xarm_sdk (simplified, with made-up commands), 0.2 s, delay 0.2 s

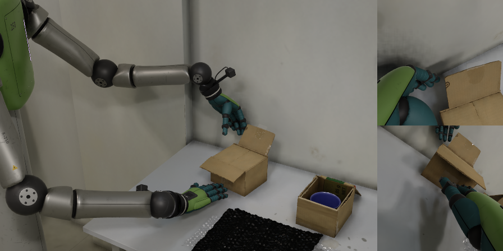R 578 -141 -6, 24 31 -92, 67 63 39, 28, tips 56 104 74, 26 140 101, 5 153 102, -18 145 97, -40 123 85. L 722 99 134, 13 -57 -81, -68 -64 35, 96, tips 15 12 123, 21 -106 124, 4 -106 125, -13 -107 122, -28 -104 102. Camera 491 -1341 893, 5 89 -45, 100 -7 -3
right.set_servo_cartesian([577.6, -141.1, -6.0, 157.2, -3.3, 134.4])
right.set_gripper_position(247)
right.move_thumb(55.9, 104.0, 74.2)
right.move_index(26.3, 140.3, 100.9)
right.move_middle(4.5, 153.5, 101.7)
right.move_ring(-17.5, 145.2, 97.2)
right.move_little(-39.9, 122.7, 85.0)
left.set_servo_cartesian([722.0, 98.9, 134.4, 156.8, -28.3, -35.1])
left.set_gripper_position(850)
left.move_thumb(15.0, 12.0, 123.1)
left.move_index(21.1, -105.7, 124.2)
left.move_middle(4.0, -106.2, 125.3)
left.move_ring(-12.6, -106.9, 121.5)
left.move_little(-28.1, -104.4, 102.2)

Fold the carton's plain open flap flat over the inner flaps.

right.set_servo_cartesian([585.7, -114.7, 6.2, 157.2, -3.2, 134.4])
right.set_gripper_position(249)
right.move_thumb(56.2, 104.1, 74.2)
right.move_index(26.2, 142.5, 98.0)
right.move_middle(4.8, 152.9, 102.3)
right.move_ring(-17.4, 144.4, 97.6)
right.move_little(-40.0, 122.7, 84.7)
left.set_servo_cartesian([722.0, 99.0, 134.5, 156.7, -28.3, -35.1])
left.move_thumb(15.0, 11.9, 123.1)
